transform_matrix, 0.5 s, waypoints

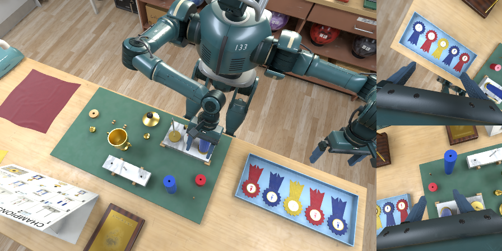R 495 59 214, 46 0 -89, 0 -100 0, 66. L 382 462 295, 20 7 -98, 34 -94 1, 110. Base. Camera 771 136 984, -41 -18 -90, -41 91 1
right matrix: 0.886 0.005 0.464 0.495 0.005 -1.000 0.000 0.059 0.464 0.003 -0.886 0.214; gripper: 0.066
left matrix: 0.919 0.340 0.200 0.382 0.333 -0.940 0.066 0.462 0.211 0.006 -0.978 0.295; gripper: 0.110
base: 0.000 0.000 0.000

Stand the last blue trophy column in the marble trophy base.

right matrix: 0.945 0.003 0.328 0.601 0.003 -1.000 0.003 0.018 0.328 -0.002 -0.945 0.190
left matrix: 0.919 0.340 0.200 0.382 0.333 -0.941 0.066 0.462 0.210 0.006 -0.978 0.295
